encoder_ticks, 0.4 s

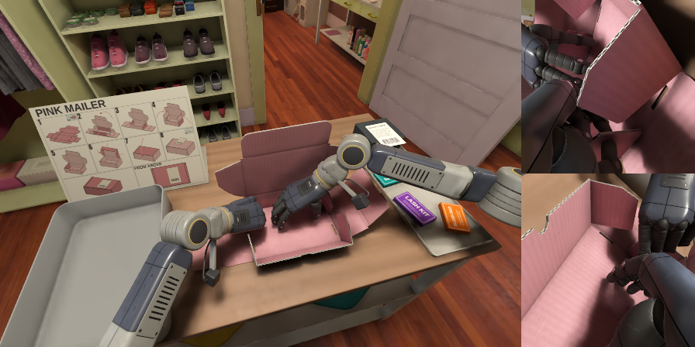R joints 18 70 -80 75 93 -65 -43, 479 50 26, 0 0 -100, -5 100 0, 90, tips 14 -2 125, 21 99 125, 2 106 126, -12 100 122, -28 99 105. L joints 70 57 -87 103 80 -54 -79, 507 181 33, 59 -1 -81, 0 100 -1, 0, tips 18 -36 105, 19 -50 107, 6 -45 63, -10 -43 56, -22 -42 51. Torso joints 510. Base. Camera 154 183 584, 68 -8 -73, -18 -98 -5
2257,2847,1135,2905,3101,1307,1558,90,14,-2,125,21,99,125,2,106,126,-12,100,122,-28,99,105,2844,2701,1063,3218,2963,1435,1149,0,18,-36,105,19,-50,107,6,-45,63,-10,-43,56,-22,-42,51,510,0,0,2048

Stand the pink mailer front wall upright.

2253,2850,1138,2899,3104,1303,1557,90,15,-5,125,21,99,125,3,100,125,-12,100,122,-28,100,105,2838,2695,1058,3197,2962,1438,1136,0,21,-57,92,24,-31,92,6,-45,63,-11,-44,55,-21,-41,51,510,0,0,2048
